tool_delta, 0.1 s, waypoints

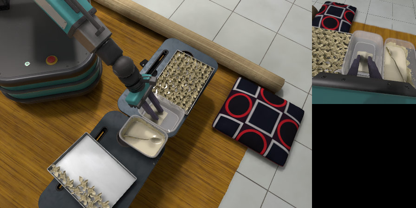R 57 960 414, 48 84 -26, -48 0 -88, 30. Camera 1197, 5 90 43, 100 -5 0

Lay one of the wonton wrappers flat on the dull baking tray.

R500500501501499500499
